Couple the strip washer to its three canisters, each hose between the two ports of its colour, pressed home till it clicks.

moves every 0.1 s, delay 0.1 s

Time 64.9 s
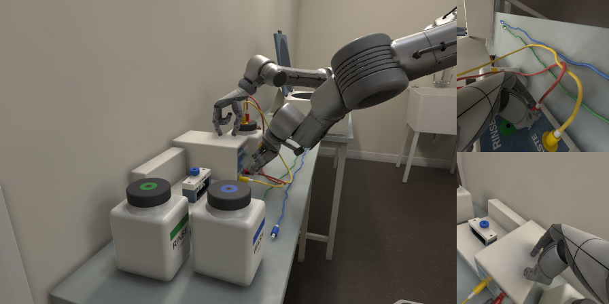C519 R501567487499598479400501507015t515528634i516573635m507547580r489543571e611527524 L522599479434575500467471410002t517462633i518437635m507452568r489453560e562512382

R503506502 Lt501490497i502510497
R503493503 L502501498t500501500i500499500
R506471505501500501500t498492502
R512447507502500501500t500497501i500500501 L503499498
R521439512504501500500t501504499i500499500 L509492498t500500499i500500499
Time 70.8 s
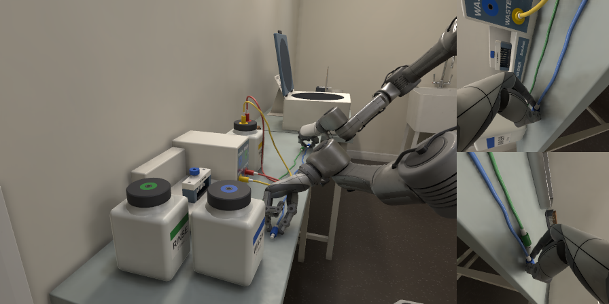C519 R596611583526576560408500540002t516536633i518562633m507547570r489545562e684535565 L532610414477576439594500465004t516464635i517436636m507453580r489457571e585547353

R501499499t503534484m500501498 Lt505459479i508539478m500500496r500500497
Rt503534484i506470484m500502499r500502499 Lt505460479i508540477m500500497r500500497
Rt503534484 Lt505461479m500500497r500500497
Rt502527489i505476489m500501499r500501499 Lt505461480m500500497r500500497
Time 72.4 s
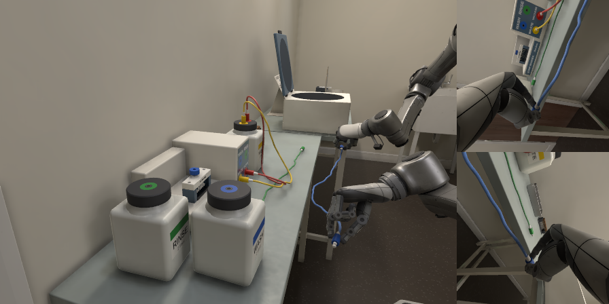C519 R626603548504575565406481528003t516537633i518563634m507549567r489547560e710538561 L567602390454578458585525454002t517462634i517436636m507451567r489453560e604541314

R505497433501487507500t504537482i507465481e500528477 L504488459512501500500t505461480i508540477e515459454
R496495434501487506500t504537482e493529477 L495486462513500498500t505462480e512454459
R490493435500486506500t503537482e487529477 L490483464514499497500t505462480e510450463
R485491437500484505500t503537482i507465480e482526479 L486480466516498496500t505462480e510447467
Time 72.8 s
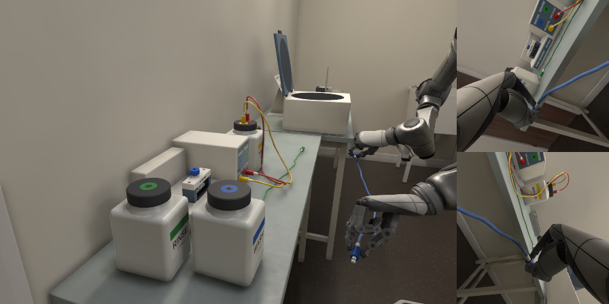C519 R625601517482573566405470508002t516537633i517562634m507549567r489547560e708550551 L567596373456586476585532459002t517462634i517436636m507451567r489453560e609522296

R481488438500483504500t503537482e478523480 L484477468517496496500t505462480e510445471
R477485441501482503500t503537482e473519482 L481473471519494495500t505462480
R473482443501481502500t504537482e468516485 L478469473521493494500t505462480
R469480447500480500500t504537482e462512488 L476466475523491493500t505462480
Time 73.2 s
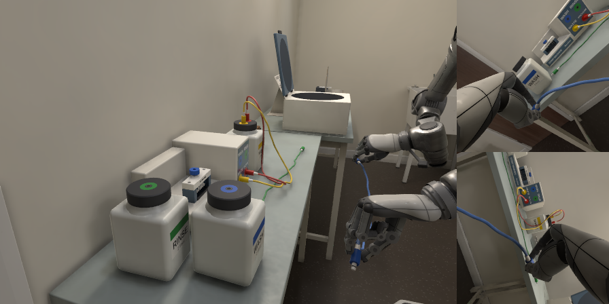C519 R617596495466571561407466487002t516537633i518562634m507549567r489547560e697558543 L560587362462592494590535473002t517461634i517436636m507451567r489453560e614498285

R465477450500479499500t504537482e458508491 L475465478524490493500t505462480
R463476455501479498500t504537482e454504493 L473464481525489493500t505462480
R461475458501480497500t504537482e450500495 L472463484525488492500t505462480
R458475461502479496500t504537482e443494495 L471464487524488492500t505462480
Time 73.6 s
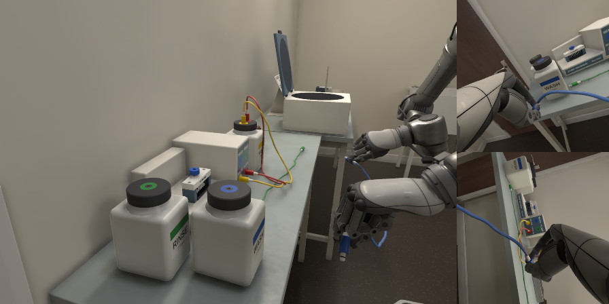C519 R599585473450572549415470458002t516537633i518562634m507549567r489547560e678561540 L547571354473593525596528501002t517461634i517436636m507451567r489453560e618478282

R454475464503479495500t503537482e438487497 L470465490524488492500t505462480
R449477468505479494500t503537482e433479498 L468469495523489493500t505462480
R445478472507479493500t503537482e430471498 L467472500522490494500t505462480e501499500
R441482478509480491500t503537482e429462499 L467477506519492496500t505462480e498513499
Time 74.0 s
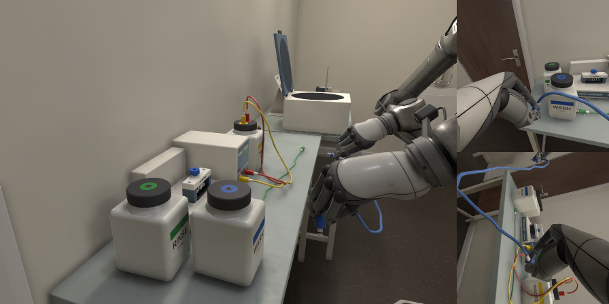C519 R577577459444573539428481433002t516537633i518562634m507549567r489547560e651553538 L534558353477583551596512523002t517461634i517436636m507451567r489453560e620471282

R438484484511481490500t503537482e430453499 L467482511516493497500t505462480e494523500
R435488490513482489500t503537482e434446498 L467487518513494499500t505462480e488531503
R434491496514483489500t503537482e438442494 L468492523511495500500t505462481e484536505
R434493500515484489500t503537482 L468495526509496501500t505462481e482539508
